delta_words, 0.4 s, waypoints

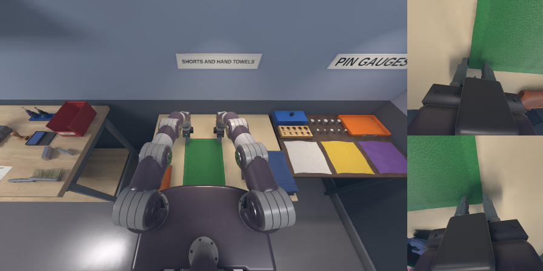R 117 870 553, 0 100 -10, 0 10 100, 35. L -119 871 555, 0 100 -10, 0 -10 -100, 35. Base. Head 0 56. Camera 1699, 0 83 56, 100 0 0

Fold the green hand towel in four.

R down 14 away 1 L down 14 tipaway 0 B500500500
